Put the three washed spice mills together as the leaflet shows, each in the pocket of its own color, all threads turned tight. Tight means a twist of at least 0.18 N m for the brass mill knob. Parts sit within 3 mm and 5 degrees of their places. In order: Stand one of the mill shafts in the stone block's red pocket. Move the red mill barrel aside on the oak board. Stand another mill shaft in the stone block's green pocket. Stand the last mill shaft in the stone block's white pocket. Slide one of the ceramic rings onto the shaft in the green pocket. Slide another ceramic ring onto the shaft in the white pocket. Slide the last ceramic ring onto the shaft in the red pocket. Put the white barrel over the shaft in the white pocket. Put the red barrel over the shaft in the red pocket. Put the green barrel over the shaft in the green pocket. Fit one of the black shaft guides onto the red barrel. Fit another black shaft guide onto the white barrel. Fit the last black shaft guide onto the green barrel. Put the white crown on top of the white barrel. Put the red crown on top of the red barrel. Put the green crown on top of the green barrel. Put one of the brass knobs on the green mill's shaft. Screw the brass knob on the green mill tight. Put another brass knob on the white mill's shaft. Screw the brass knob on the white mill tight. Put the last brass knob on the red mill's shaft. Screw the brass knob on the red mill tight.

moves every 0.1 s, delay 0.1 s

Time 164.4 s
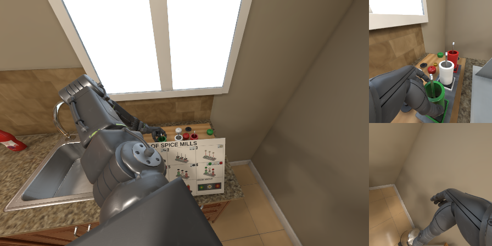C542 R603535233500600500585500553081t513490603i518589604m503590605r489590602l476588586e569498146 L462643371544584468442500418037t512495604i513427606m506463561r491466553l482467548e422545330 E558542

Lm500500501r500500502
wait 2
L500490499
L499480500501500500500
L496472506502500502500
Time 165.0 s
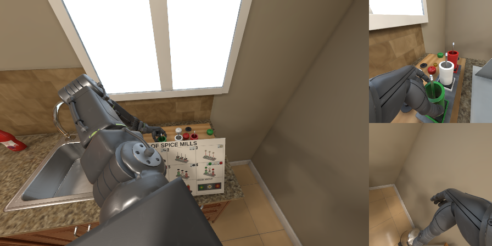C542 R603535233500600500585500553081t513490603i518589604m503590605r489590602l476588586e569498146 L462642371544584468442500418037t512495604i513427606m505463562r491466555l482467550e422544330 E558542

L493471515504500505500
L488483530506500508500
L483500543508500510500
L481519549509499512500
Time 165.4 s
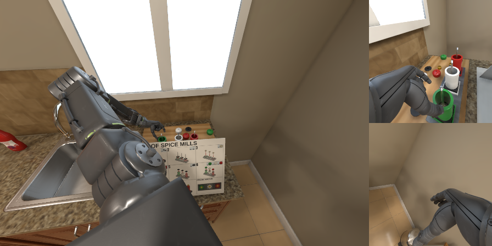C542 R603535233500600500585500553081t513490603i518589604m503590605r489590602l476588586e569498147 L459635377540587472442500419037t512495604i513427606m505463562r491466555l482467550e421539328 E558542

L482535547509499512500
L486546537509499512500
L490551526508500511500
L494545514507500509500
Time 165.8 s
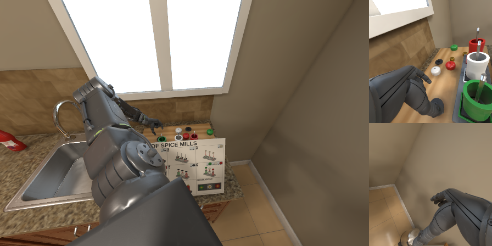C542 R603535233500600500585500553081t513490603i518589604m503590605r489590602l476588586e569498146 L453646392528594480443500418037t512495604i513427606m505463562r491466555l482467550e427548334 E558542

L497536505505500507500
L499522501
L500511499502500502500
hold
